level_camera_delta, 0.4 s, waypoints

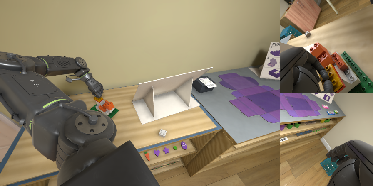R 570 233 -109, 0 100 0, 82 0 58, 81, tips 13 -10 103, 18 89 104, 3 90 105, -11 90 102, -24 88 86. L -254 459 471, 1 100 2, -83 0 55, 0, tips 15 -32 90, 15 -48 91, 5 -37 63, -8 -34 56, -18 -33 50. Base. Head 55 42. Camera 570, 0 67 74, 100 0 0

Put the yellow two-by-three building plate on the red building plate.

R500500499500500501500 L501512499499498500501t500500501i500500501m500500500r500500500l500500500 B500500500
